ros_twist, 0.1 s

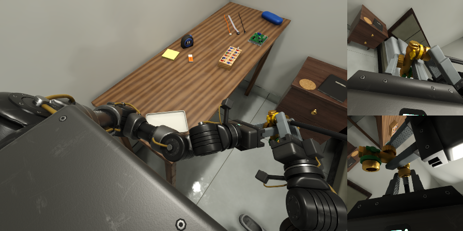R 494 -15 257, 85 52 -4, -43 73 53, 30. L 500 0 202, 80 -59 -13, -38 -67 64, 36. Camera 108 45 645, 46 37 -81, 62 -78 0

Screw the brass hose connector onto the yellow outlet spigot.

right_twist: {linear: {x: 0.009, y: -0.009, z: 0.002}, angular: {x: -0.04, y: -0.08, z: 0.07}}
right_gripper: {position: 0.043}
left_twist: {linear: {x: 0.000, y: 0.000, z: 0.000}, angular: {x: 0.00, y: 0.00, z: 0.00}}
left_gripper: {position: 0.000}
